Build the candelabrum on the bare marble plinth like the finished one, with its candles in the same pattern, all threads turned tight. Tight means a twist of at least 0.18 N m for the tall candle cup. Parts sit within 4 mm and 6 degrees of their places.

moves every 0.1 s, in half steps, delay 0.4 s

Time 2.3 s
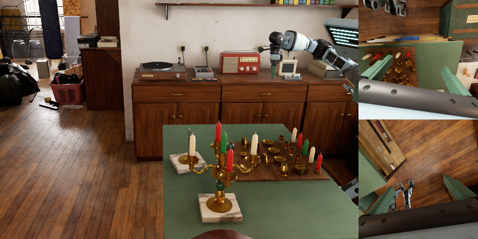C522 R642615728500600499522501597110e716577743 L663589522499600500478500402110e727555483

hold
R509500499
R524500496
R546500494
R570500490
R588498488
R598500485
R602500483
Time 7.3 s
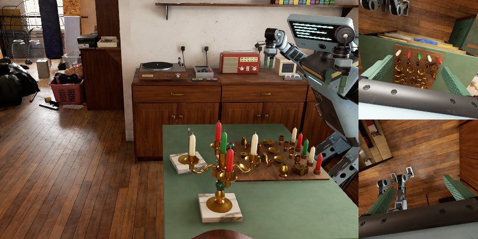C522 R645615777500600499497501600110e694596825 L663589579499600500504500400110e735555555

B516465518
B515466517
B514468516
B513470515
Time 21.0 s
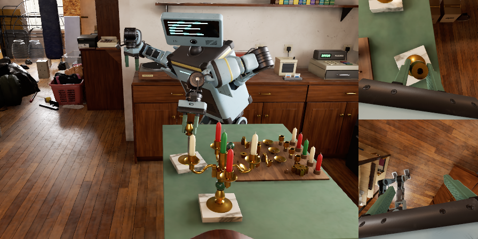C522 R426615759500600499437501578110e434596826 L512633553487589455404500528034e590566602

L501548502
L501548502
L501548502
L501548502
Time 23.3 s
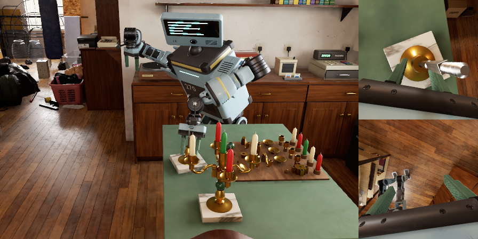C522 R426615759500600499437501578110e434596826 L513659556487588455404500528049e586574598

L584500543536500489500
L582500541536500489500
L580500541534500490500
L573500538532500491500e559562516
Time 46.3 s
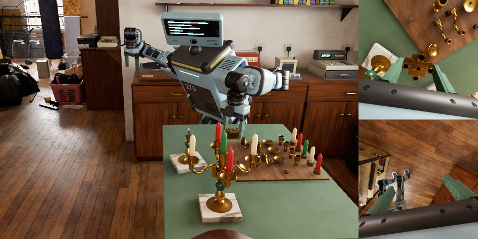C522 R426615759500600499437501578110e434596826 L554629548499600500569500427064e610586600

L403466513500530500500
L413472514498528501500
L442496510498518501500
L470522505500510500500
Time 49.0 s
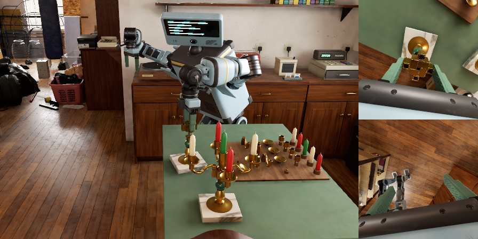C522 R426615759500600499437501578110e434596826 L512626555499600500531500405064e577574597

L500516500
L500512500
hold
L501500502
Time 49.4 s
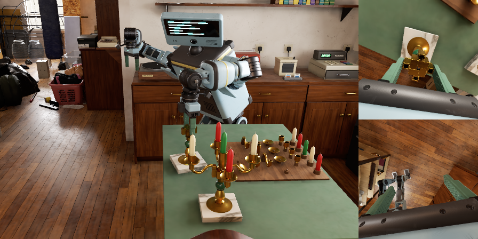C522 R426615759500600499437501578110e434596826 L512630555499600500531500405064e578575596

hold
hold
L500502500502502499514
hold
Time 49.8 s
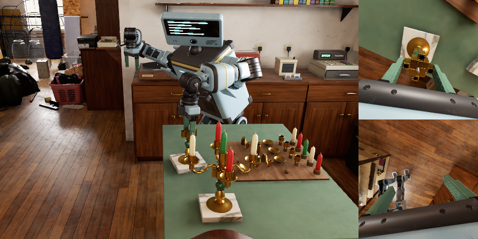C522 R426615759500600499437501578110e434596826 L512633555499600500531500405064e578576596

L500502500500500500500
hold
hold
hold
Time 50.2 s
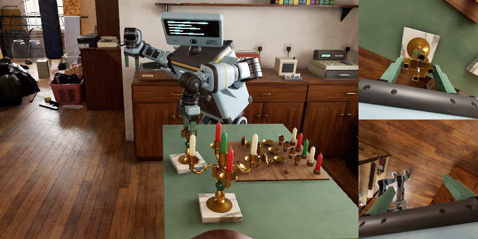C522 R426615759500600499437501578110e434596826 L512633555499600501530501405075e578576596

L518496505
L537492512
L557490517500496500500
L571492520500488500500
L585502520500470500500
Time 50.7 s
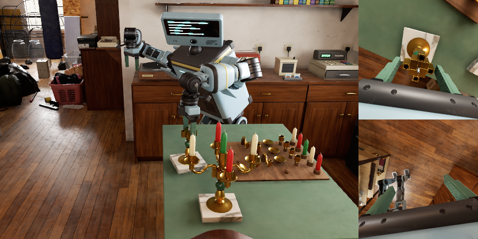C522 R426615759500600499437501578110e434596826 L512633555499600500530501405078e578576596

L594512519500450500500e599546512
L599522519503436501500
L600528518502430499464
L599528516502428499500
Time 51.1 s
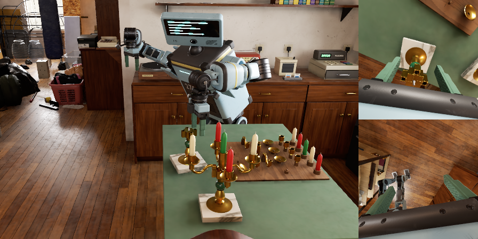C522 R426615759500600499437501578110e434596826 L521631557499600500533500406078e591577597

L601528515500426500500
L601528515500426500500
L602530517502424499500
L602530517501426497500e541594545
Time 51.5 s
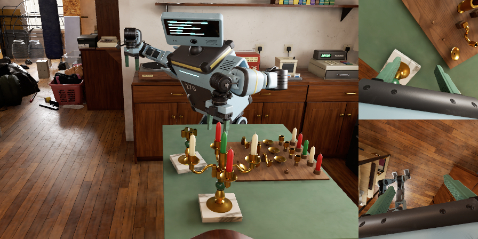C522 R426615759500600499437501578110e434596826 L545635562499600500571501430070e612590601

L601528515501428497500e551558555
L591524514501436497500e546532551
L575522513501446497500e540518546
L545526506500468500500e529504533
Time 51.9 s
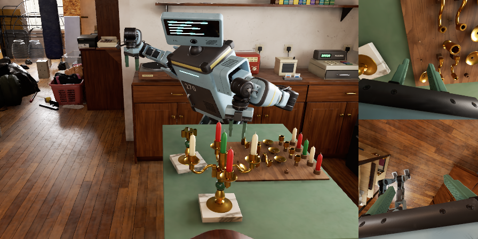C522 R426615759500600499437501578110e434596826 L567641565497600500598502479042e626616608

L517526501500488500500e517494518
L504516499e507494507
hold
hold
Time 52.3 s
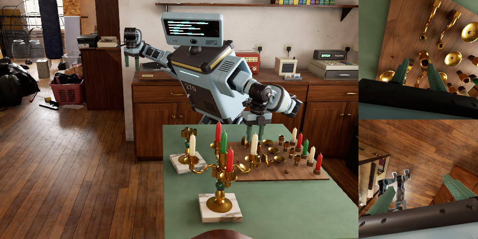C522 R426615759500600499437501578110e434596826 L585647569498600499597502523042e636625619

hold
L500514500e505494504
L501528502502500499500e510488508
L501538502e507494507
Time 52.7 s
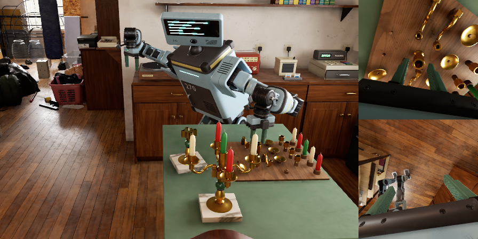C522 R426615759500600499437501578110e434596826 L589651569499600499595502532042e638625622

L500540500e506504508
L500532500e506506508
L501518502
L501508502
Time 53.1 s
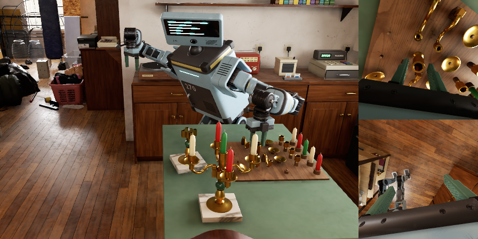C522 R426615759500600499437501578110e434596826 L589655569499600500595501532042e639623623

hold
hold
L499500498500500500460
L500500500500500500460
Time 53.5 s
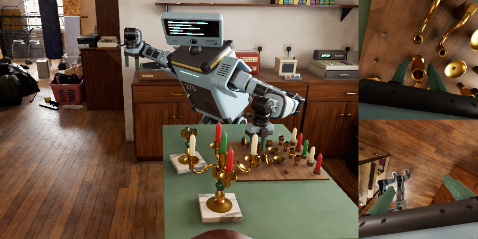C522 R426615759500600499437501578110e434596826 L589661569499600500595501532042e640624624

L500500500500500500466
hold
hold
hold
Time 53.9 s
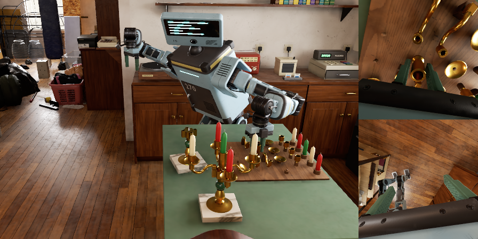C522 R426615759500600499437501578110e434596826 L589661569499600500595501532028e640624624

L500482500
L499462498
L485442495500494500500
L470434494500486500500
L446438490499476498500
L428450485500468500500
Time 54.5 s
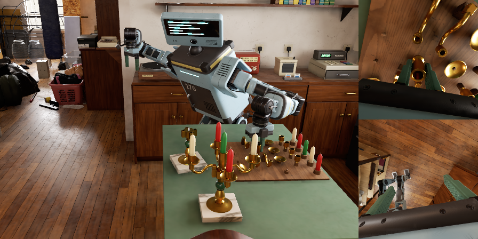C522 R426615759500600499437501578110e434596826 L589660569499600500595501532028e640624624

L421456485500464500500
L419456486500464500500
L418456485500464500500
L420458484500464500500
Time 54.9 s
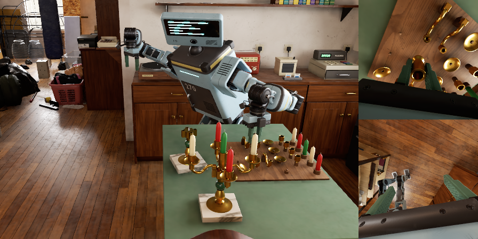C522 R426615759500600499437501578110e434596826 L582647568499600500591501542028e636619617

L418458485500464500500
L418456485498464501500
L418456485498464501500
L421456485500464500500e427456474
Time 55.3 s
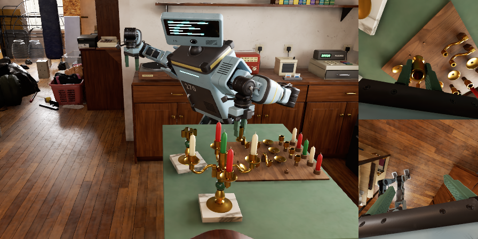C522 R426615759500600499437501578110e434596826 L567639565500600500579500562028e625607607

L420458484500464500500e426458479
L418460485500464500500
L418456485498464501500
L421456485498464501500
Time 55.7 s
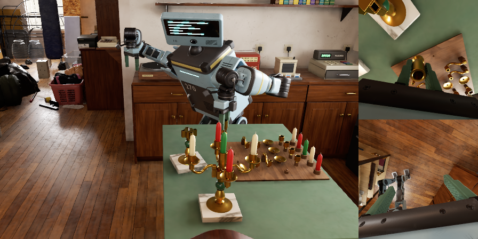C522 R426615759500600499437501578110e434596826 L547628561499600500556500583028e611594599

L421458485498464501500
L426466486498466501500
L446492490498476501500
L470518494500486500500
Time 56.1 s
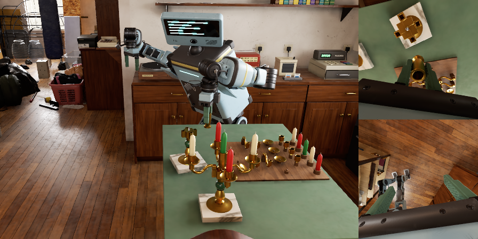C522 R426615759500600499437501578110e434596826 L529619558499600501532499595028e594584595

L488526496
L497522499
L500512500
hold
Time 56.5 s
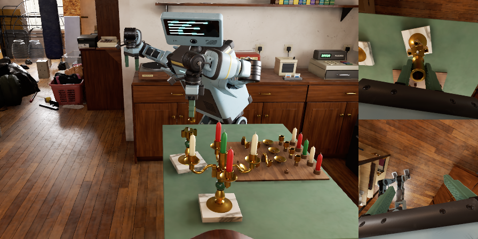C522 R426615759500600499437501578110e434596826 L514613555499600500508500600028e577577595

hold
L501502502498500501500
L503506501
L503508501
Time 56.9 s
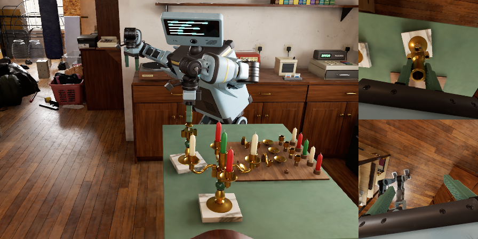C522 R426615759500600499437501578110e434596826 L512618555499600501506499600028e576579595

L501508502
L500508500
L500508500
L500510500
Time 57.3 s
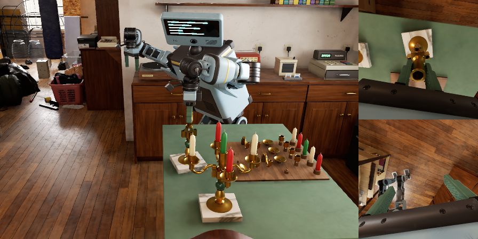C522 R426615759500600499437501578110e434596826 L512619555498600500506500600028e577579595

L501512502
hold
hold
L501502502499524498500e501510497
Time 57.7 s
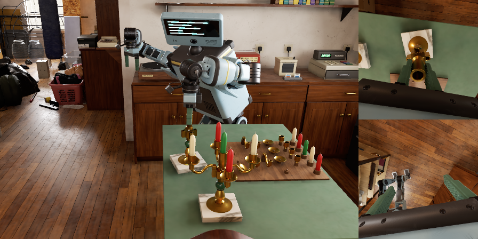C522 R426615759500600499437501578110e434596826 L512621555498600500506500600028e578580594

L501504502499554498500
L501504502499584498500
L501504502499606498500
L501504502500616500500
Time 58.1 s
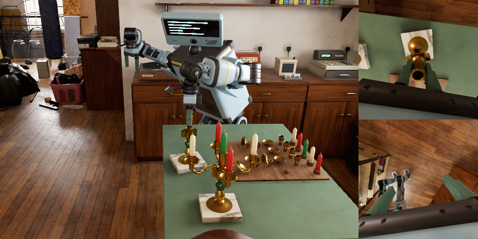C522 R426615759500600499437501578110e434596826 L512622555498600500508500600028e578580594

L501504502500618500500
L503504501499618498500e502514496
L503504501499620498500
L503504501500620500500
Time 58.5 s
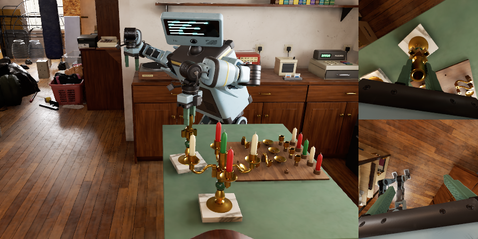C522 R426615759500600499437501578110e434596826 L512622555498600500559501581028e578582594

L503504501500620500500
L503504501499620498500
L502504499499618498500e501512497
L502504499501620497500
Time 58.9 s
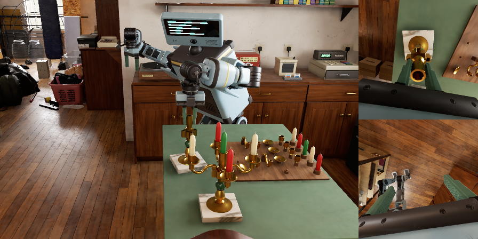C522 R426615759500600499437501578110e434596826 L512622555498600499600502495028e578583593

L502504499501620497500
L502504499499618498500
L502504499499618498500
L502504499499620498500
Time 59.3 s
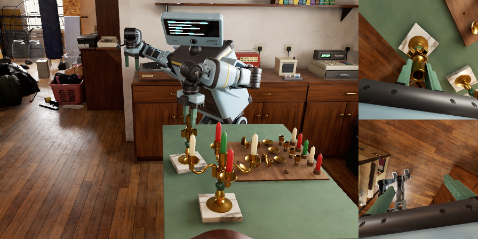C522 R426615759500600499437501578110e434596826 L513622555498600500560501420028e579584593

L502504499499620498500e498510497
L500504500499620498500
L500504500500618500500
L500504500500618500500
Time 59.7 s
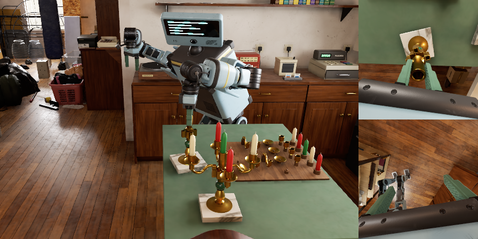C522 R426615759500600499437501578110e434596826 L513622555498600500476499403028e578585593

L500504500500618500500
L500504500500620500500e498510497
L500504500500618500500
L500504500500604500500
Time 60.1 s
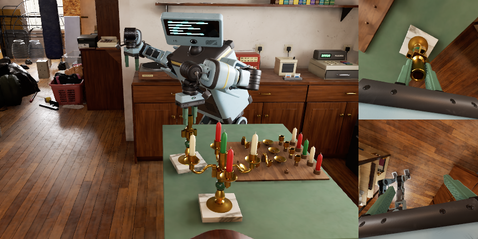C522 R426615759500600499437501578110e434596826 L513622554498600500410499457028e578586593

L500504500500584500500
L500504500500550500500
L500504500500520500511
hold
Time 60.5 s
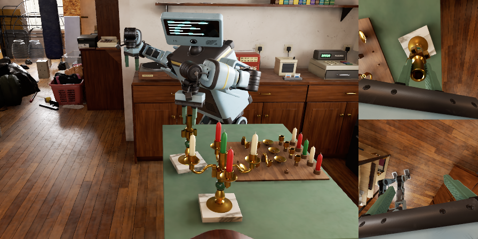C522 R426615759500600499437501578110e434596826 L512622554499600500409499541028e577587593

hold
hold
L500500500498496501500
L500498500500474500500
